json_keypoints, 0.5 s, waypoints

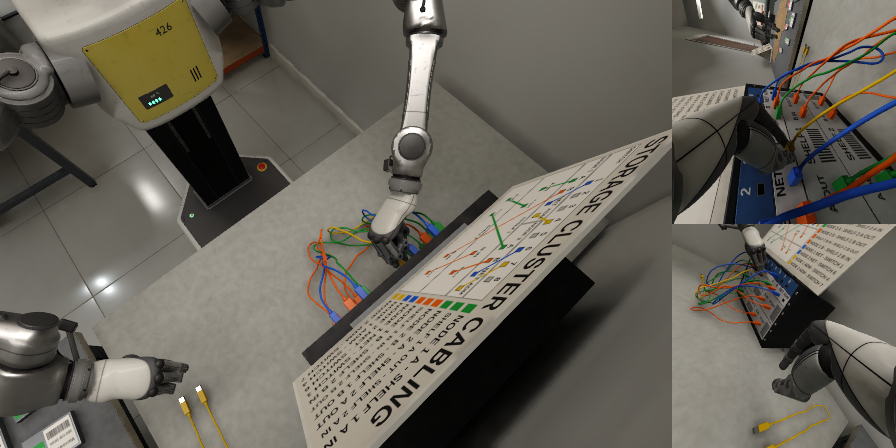R 620 -348 193, 13 22 -97, 66 71 25, 8, tips 16 34 134, 17 68 135, 7 47 80, -11 43 71. L 750 138 222, 68 -7 -73, 0 100 -9, 0, tips 17 -39 134, 18 -62 136, 7 -48 68, -12 -47 60. Base. Camera 829 -98 941, -29 24 -93, 65 76 -1
{"right": {"points": [604.1, -373.9, 308.8, 610.9, -357.9, 189.3, 629.2, -338.3, 196.1], "thumb": [15.8, 33.6, 134.2], "index": [16.6, 68.2, 135.4], "middle": [6.8, 46.9, 79.8], "ring": [-10.7, 43.5, 70.9]}, "left": {"points": [668.1, 146.0, 309.8, 749.7, 147.5, 221.4, 749.6, 127.6, 223.2], "thumb": [16.7, -39.2, 133.9], "index": [17.7, -62.3, 136.0], "middle": [6.8, -48.3, 67.8], "ring": [-11.6, -47.0, 60.3]}, "base": [0.0, 0.0, 0.000]}

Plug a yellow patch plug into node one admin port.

{"right": {"points": [604.8, -373.7, 308.5, 611.3, -357.9, 188.9, 629.9, -338.0, 195.9], "thumb": [15.6, 33.7, 134.2], "index": [17.0, 68.8, 135.9], "middle": [6.7, 47.6, 79.9], "ring": [-10.7, 43.6, 70.3]}, "left": {"points": [676.8, 147.6, 308.0, 758.5, 149.6, 219.6, 758.6, 129.7, 221.5], "thumb": [22.8, -71.7, 118.7], "index": [24.4, -26.6, 116.4], "middle": [6.6, -48.9, 67.4]}, "base": [0.2, 0.0, 0.000]}
